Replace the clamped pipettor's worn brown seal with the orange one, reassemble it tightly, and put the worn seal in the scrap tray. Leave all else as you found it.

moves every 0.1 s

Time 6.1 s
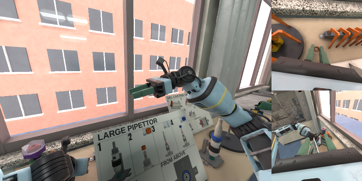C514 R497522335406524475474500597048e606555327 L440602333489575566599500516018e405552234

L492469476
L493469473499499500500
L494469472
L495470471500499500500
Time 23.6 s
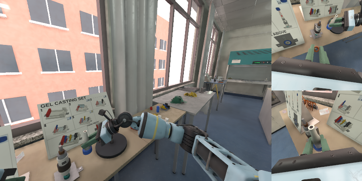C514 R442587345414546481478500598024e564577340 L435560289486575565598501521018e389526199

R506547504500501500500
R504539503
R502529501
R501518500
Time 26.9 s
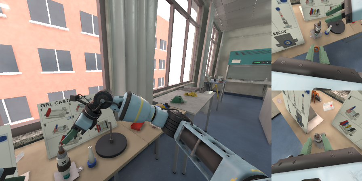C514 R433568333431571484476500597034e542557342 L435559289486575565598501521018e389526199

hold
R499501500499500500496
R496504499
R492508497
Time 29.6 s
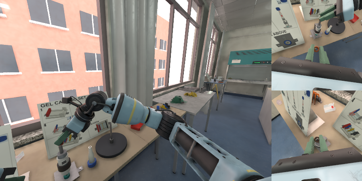C514 R426568332431571483476501597018e536557341 L435559289486575565598501521018e390526199

R511479524500504500500
R517485535500506500500
R522491541500507500500
R526498543500507500500
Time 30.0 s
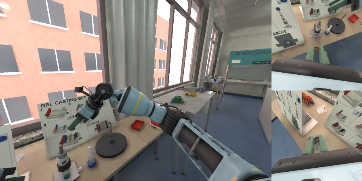C514 R433561345430571488484501599018e541554342 L435559289486575565598501521018e390526199

R528502544500507500500
R529506543500507500500
R529508542501508500500
R530510541501507500500e524503501
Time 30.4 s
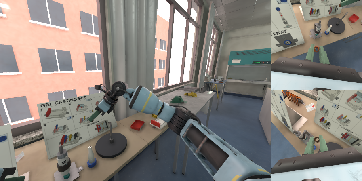C514 R446563364429570496495500600018e551556343 L435559289486575565598501521018e389526199

R530512541500507500500e523503500 L500500501
R530514541500507500500e520503500 L498501506501498500500
R531515540500507500500 L496502512501495500500
R531515539500507500500 L495502522502492500500
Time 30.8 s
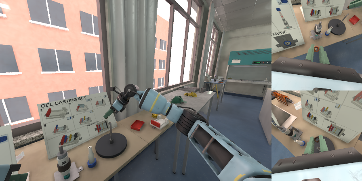C514 R459569382429570503505500600018e560558343 L434560291484574565597500524018e390526201

R531516538500507500500 L494503531503490501500
R531518538500507499500 L494505536503489501500
R531519538500507499500 L495506538503488501500
R531520537500507500500 L497506538503488502500e520499533
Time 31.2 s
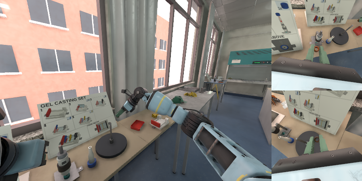C514 R473577398430571510515501599018e565560343 L432562306473572564592500540018e396527214

R532522536501507500500 L498506537503488502500e522499532
R531524534501507500500 L498507535503489502500e522503531
R530525532500507500500 L498509533503489502500e522505529
R528528529500508500500 L498510525503490502500e519506524
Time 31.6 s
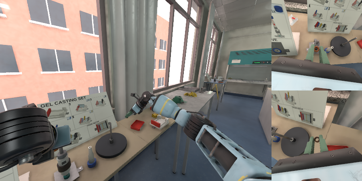C514 R486587413431570518525501597018e568563342 L431565321460569560584500555018e406528228

R526529524500508500500 L499509517502492501500e515504517
R519523516500506500500 L499506510502495501500
R512515509500504499500 L500502505
R505508504 L500501502500499500500
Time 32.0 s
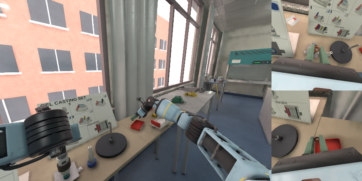C514 R495597421433571524534501594018e570566341 L430568327454567559579500562018e410529233

hold
hold
hold
L497501501
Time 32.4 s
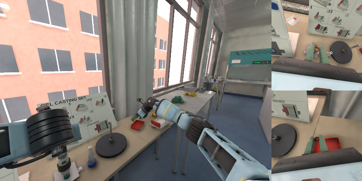C514 R495598421434571524535501594018e570567341 L430568327454567558578500562018e411529233

L494502504
L491502507
L490502509
L491504507
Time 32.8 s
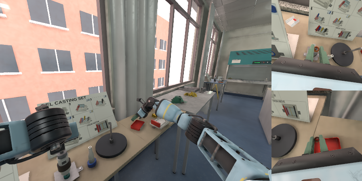C514 R495598421434571524535501594018e570567341 L426569330454567558578500562018e411530234

L493506505
L496507503501500500500
L499509501
L500513500
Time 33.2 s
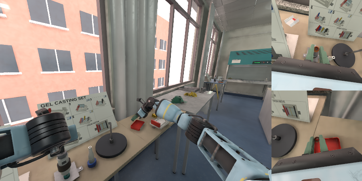C514 R495598421434571524535501594018e570567341 L425573331454567559578500562018e410533234

L500516500
L500516500
L501513500
L501509500
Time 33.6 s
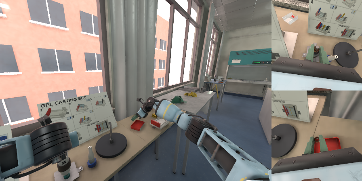C514 R495598421434571524535501594018e570567341 L425579331454567559578500562018e409536235

L500506500
hold
hold
L500500500500500500514
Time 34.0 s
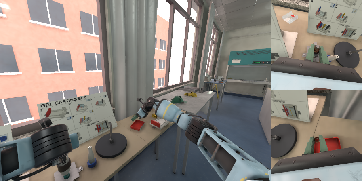C514 R495598421434571524535501594018e570567341 L425580331454567559578500562018e409537235

hold
hold
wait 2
L500499499
L501497498
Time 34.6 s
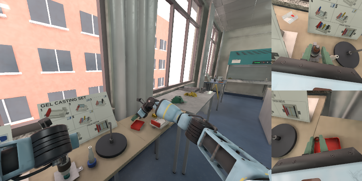C514 R495598421434571524535501594018e570567341 L425580331454567559578500562032e409537235

L503490496
L506484494
L511482491500501501500
L516486489501503502514
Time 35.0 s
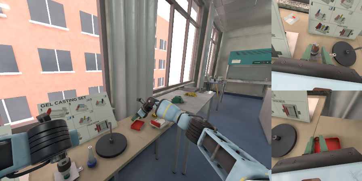C514 R495598421434571524535501594018e570567341 L427575329454566559578500562032e409533234

L523499492504505503500e501495499
L528515497506507503500e503503504
L530528505506508504500
L528534510506508504500
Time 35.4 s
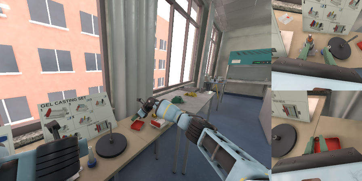C514 R495598421434571524535501594018e570567341 L439579327457559568584500554046e411535236

L524536514506508504500
L519534515506508503500
L514529514505506502500e508520510
L509522513504505502500e509514509
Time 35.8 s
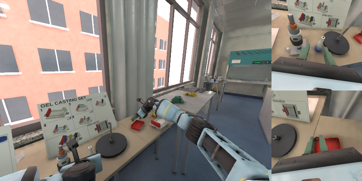C514 R495598421434571524535501594018e570567341 L448593333462551577589500545046e415545241

L505517513503504502500
L503514511503503501500
L501511508502502500500
L501507505501502500500
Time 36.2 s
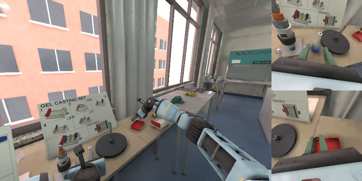C514 R495598421434571524535501594018e570567341 L449600338464547580591500541046e417550243

hold
hold
hold
L498501503500500500496
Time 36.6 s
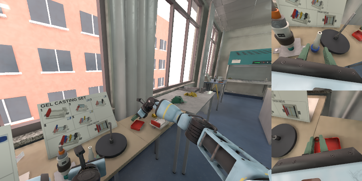C514 R495598421434571524535501594018e570567341 L449601339465547581592500540046e417550243

L497504506
L496508510
L495510513
L493510515
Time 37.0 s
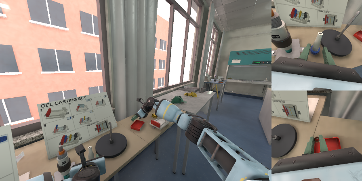C514 R495598421434571524535501594018e570567341 L447604343465547581592500540042e418553244

L493510515
L494509512
L496507509e506503504
L497504507
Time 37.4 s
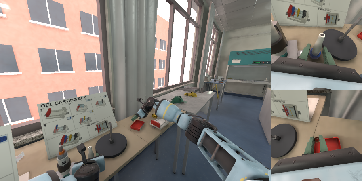C514 R495598421434571524535501594018e570567341 L445607348465547581592500540042e421556246

L499501504
L500501501
hold
L500500500500500501460
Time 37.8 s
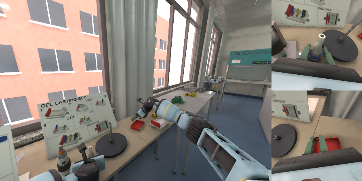C514 R495598421434571524535501594018e570567341 L444608349465547581592500540042e422556246

L500500500500500501460
L500500500500500500463
hold
hold
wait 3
